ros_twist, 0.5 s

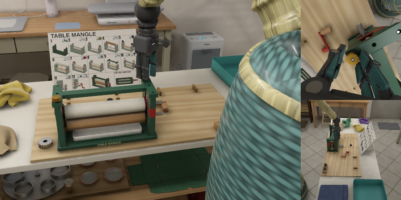R 636 -427 232, 0 0 -100, 2 100 0, 34. Base. Camera 64 462 706, 46 -74 -49, -84 -54 2

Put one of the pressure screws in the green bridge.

twist: {linear: {x: -0.014, y: -0.007, z: 0.052}, angular: {x: 0.00, y: 0.00, z: 0.19}}
gripper: {position: 0.034}
cmd_vel: {linear: {x: 0.000, y: 0.000}, angular: {z: 0.000}}
